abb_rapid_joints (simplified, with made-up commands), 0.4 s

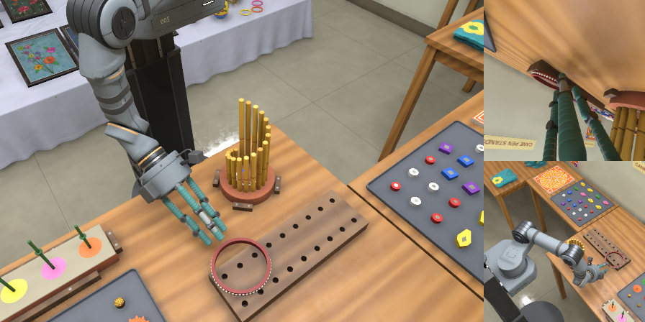R joints -22 94 87 95 84 63 -96, 539 -207 50, 79 12 -60, -61 15 -78, 36. Torso joints 863. Base. Camera 879 -428 752, -49 44 -75, 67 74 -1
MoveAbsJ [-21.8,93.5,87.0,94.8,84.2,62.6,-95.6], v10, fine, tool0;
g_MoveTo 36.3;
Set_torso [863.3];
Set_base [0.0,0.0,0.0];

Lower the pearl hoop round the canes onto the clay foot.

MoveAbsJ [-26.7,103.1,102.0,85.1,82.9,82.6,-116.5], v150, fine, tool0;
Set_base [0.0,0.1,0.0];
